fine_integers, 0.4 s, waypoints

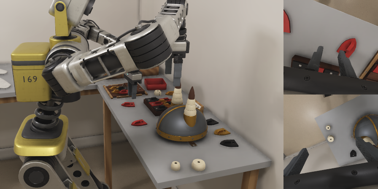R 379 -140 334, 0 0 -100, 0 100 0, 110. L 304 345 81, -1 0 -100, -29 96 1, 36. Base. Camera 146 -1084 651, 13 92 -37, 99 -13 2
37854,-13950,33421,9,31406,-1,11000,30402,34539,8054,4667,-30980,-89,3577,0,0,0

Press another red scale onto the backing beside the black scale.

37875,-13954,33395,9,31410,9,11000,31972,19379,6747,5555,-30938,4,3577,1,1,2
